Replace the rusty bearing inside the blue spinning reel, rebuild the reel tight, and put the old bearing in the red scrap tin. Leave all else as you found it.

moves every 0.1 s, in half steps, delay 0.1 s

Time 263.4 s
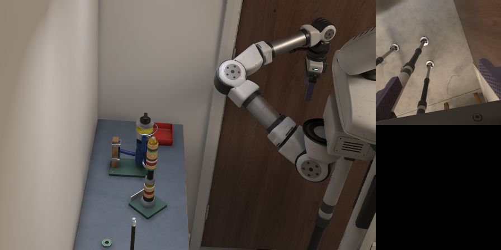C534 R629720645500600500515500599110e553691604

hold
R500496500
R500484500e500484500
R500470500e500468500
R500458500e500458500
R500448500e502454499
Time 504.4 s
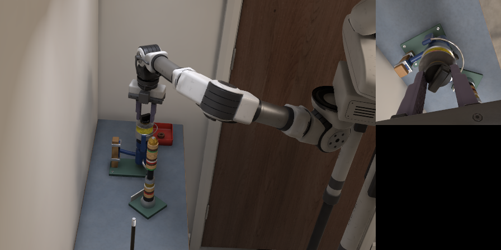C534 R491739610500600500595500470035e539670534

R501500502500606500500
R501500502500606500500
R501500502502606499500
R500500500501606497500
R500500500499606498500
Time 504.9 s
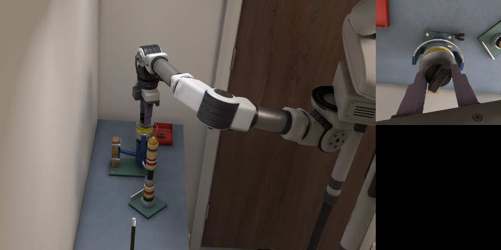C534 R491739610500600500528500404035e538676532

R500500500500606500500
R500500500500606500500
R500500500500606500500
R500500500502606499500
R500500500502606499500
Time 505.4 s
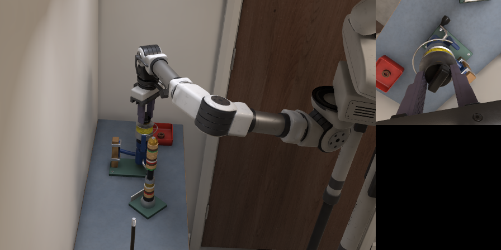C534 R491739610500600500435500424035e537680531

R500502500500606500500
R500502500499606498500
R500502500499606498500
R500502500501606497500
R500502500501606497500
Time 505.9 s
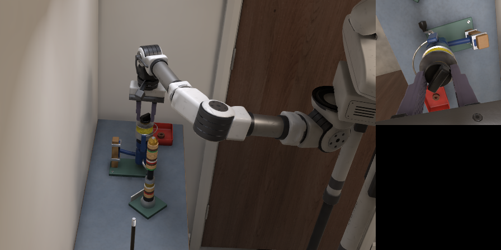C534 R491739610499600500400499501035e536684531

R500502500499606498500
R500502500499606498500
R500502500499606498500
R498502501499606498500
R498502501499606498500
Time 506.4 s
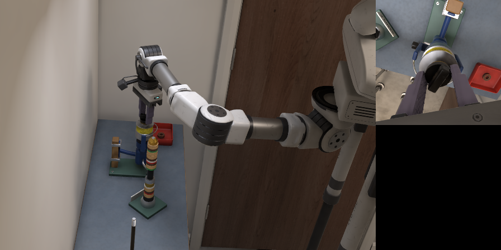C534 R491739610499600500454499589035e536687530

R498502501499606498500
R500502500500606500500
R500502500500606500500
R498502501500598500512
R499502503500562500500
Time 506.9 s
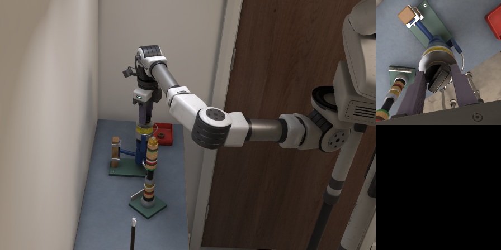C534 R491739610500600500548500588035e535689530

hold
R500502500500504500500
R500500500
hold
hold
